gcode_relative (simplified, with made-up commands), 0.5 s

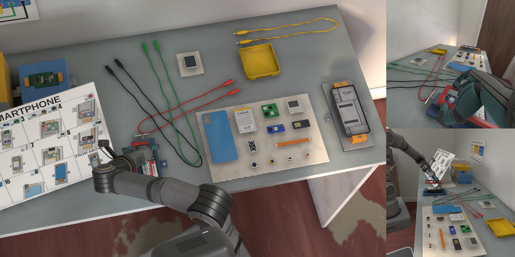R 416 49 88, 61 -19 -77, -30 -96 0, 27, tips 14 14 92, 13 69 92, 5 38 53. Camera -239 351 1753, 34 -25 -90, -49 -87 6

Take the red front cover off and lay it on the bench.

G91 G1 X-20.4 Y78.4 Z-31.4 A-0.5 B0.0 C0.8 S11.4
M100 (thumb) 0.1 -2.8 1.5
M100 (index) -0.1 2.4 1.1
